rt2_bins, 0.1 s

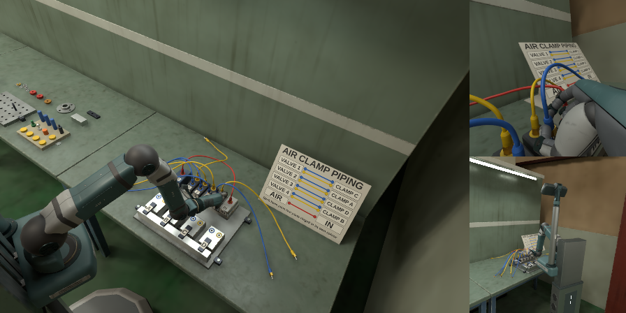R 697 16 88, 67 47 -57, 69 -67 27, 0, tips 18 35 105, 20 56 108, 6 45 63. Base. Camera 164 -644 1156, 48 53 -70, 79 -60 9

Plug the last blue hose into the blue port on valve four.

0 128 128 128 128 128 128 255 128 128 128 128 128 128 128 128 128 128 128 128
